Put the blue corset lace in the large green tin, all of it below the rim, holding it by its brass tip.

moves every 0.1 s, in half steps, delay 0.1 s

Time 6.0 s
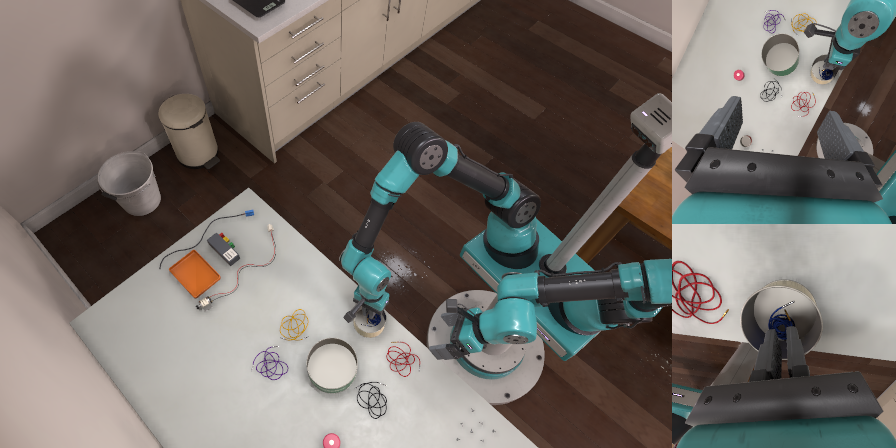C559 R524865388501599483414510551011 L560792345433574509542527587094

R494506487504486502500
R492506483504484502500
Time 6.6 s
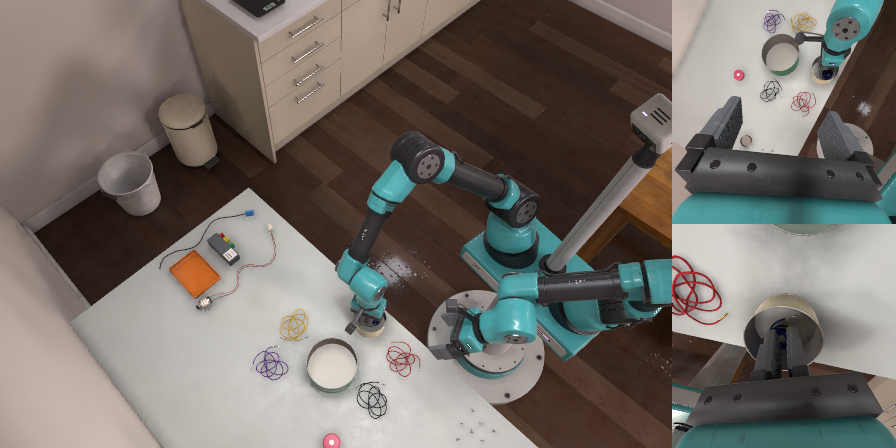C559 R522868382503599489406506534011 L560792345433574509542527587094

R499546496
R499546499
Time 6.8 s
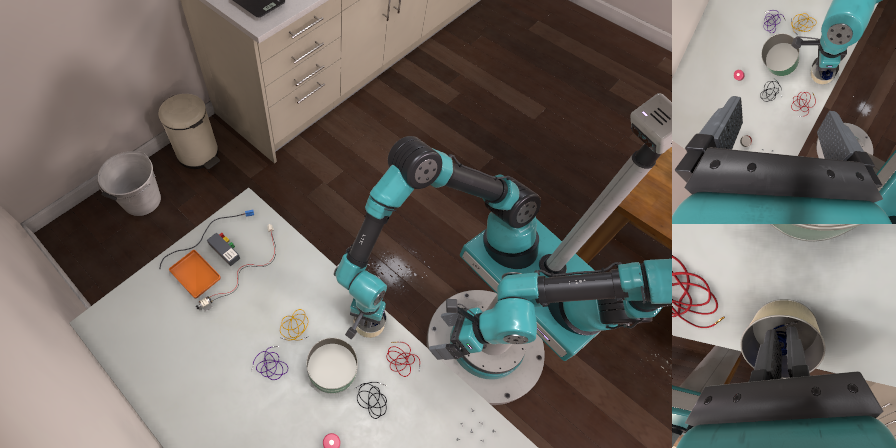C559 R522872382503599490406506533011 L560792345433574509542527587094

R500538500
R500530500
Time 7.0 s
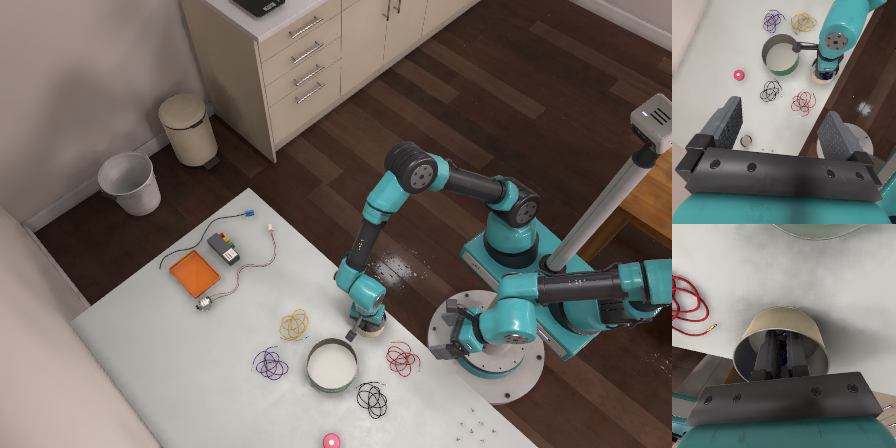C559 R522877382503599490406506534011 L560792345433574509542527587094

R500522500
R500512500
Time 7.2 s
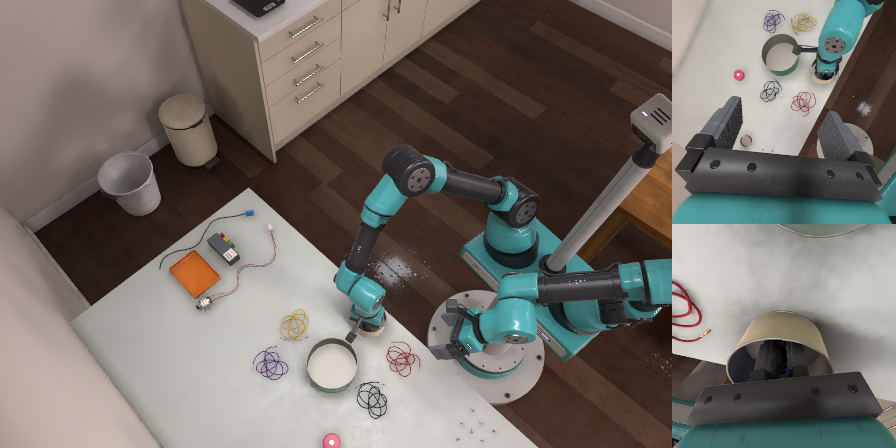C559 R522879382502599490406506534011 L560792345433574509542527587094

R501506501500500500489
hold
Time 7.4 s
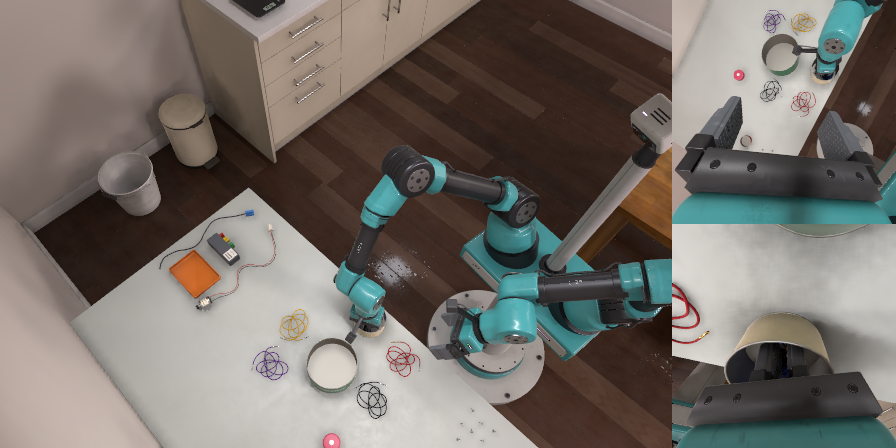C559 R522879382502599490406506534009 L560792345433574509542527587094

hold
hold
